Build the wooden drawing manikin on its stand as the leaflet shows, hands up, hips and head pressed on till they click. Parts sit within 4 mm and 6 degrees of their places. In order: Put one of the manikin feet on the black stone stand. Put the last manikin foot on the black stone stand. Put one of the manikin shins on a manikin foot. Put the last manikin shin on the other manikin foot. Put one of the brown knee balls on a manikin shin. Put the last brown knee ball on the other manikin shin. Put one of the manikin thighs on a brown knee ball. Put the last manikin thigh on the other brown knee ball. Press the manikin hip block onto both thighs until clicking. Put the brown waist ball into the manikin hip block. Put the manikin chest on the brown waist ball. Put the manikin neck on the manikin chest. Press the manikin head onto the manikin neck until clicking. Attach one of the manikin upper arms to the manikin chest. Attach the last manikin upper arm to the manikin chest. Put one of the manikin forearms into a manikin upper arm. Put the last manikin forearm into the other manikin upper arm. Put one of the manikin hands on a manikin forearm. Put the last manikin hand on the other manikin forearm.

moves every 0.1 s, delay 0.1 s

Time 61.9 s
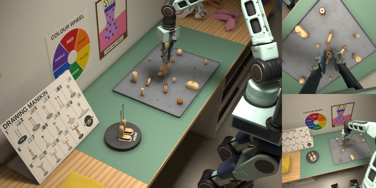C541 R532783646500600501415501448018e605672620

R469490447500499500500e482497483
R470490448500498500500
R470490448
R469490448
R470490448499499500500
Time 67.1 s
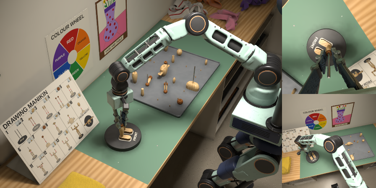C541 R481802553500600501418500443018e554697585

hold
hold
hold
hold
hold
R504492493
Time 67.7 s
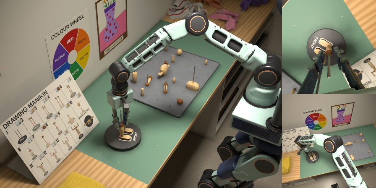C541 R481802553500600501418500443032e554697585

R510484488
R519483489
R527488495
R535493505499499499500
R539498516499498499500e524476518
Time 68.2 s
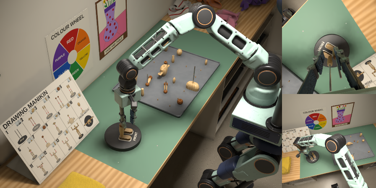C541 R490796549499600501418500442032e560689584

R536501533500497500500e526479523
R531502545500496500500e526483526
R526502554500496499500e525488528
R522502558500496499503e523492528
R518502559500496499500e521496528
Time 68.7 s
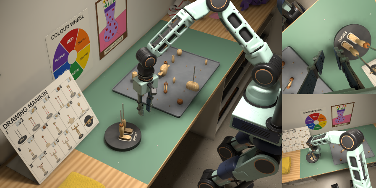C541 R507797572499600501422500437032e574678597

R516502561500495499500
R515503562500495499500
R515503561501495499500
R514502561501495500500
R514502561501494500500e519507527
